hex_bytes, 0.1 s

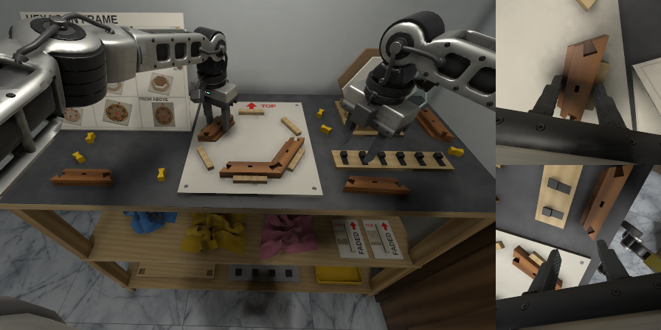R 228 333 348, 0 100 0, 53 0 -85, 52. L -85 407 525, 0 100 0, -85 0 52, 46. Base. Camera 444, 0 74 67, 100 0 0

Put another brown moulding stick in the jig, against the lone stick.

80080080080080080085E8007FE7BE8008057EF93D800800800
